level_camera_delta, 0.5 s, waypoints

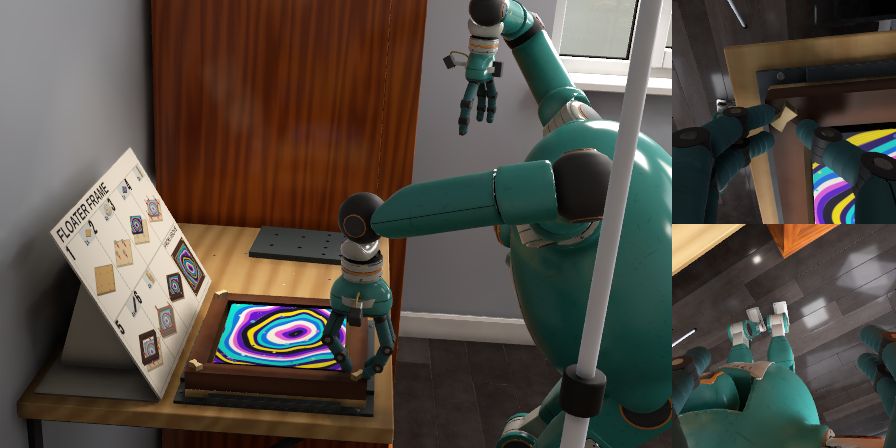R 316 453 1791, 0 100 0, 49 0 87, 113, tips 0 -65 145, 12 64 147, -12 65 146. L 68 666 1137, 3 100 1, -98 3 19, 16, tips 0 18 146, 12 -15 147, -12 -15 147. Base. Camera 736, 2 36 93, 100 -5 0

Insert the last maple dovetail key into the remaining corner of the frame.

R500500500500500500499t500500500i500499500m500500500 L500490500500500500498t500498500i500500500m500500500
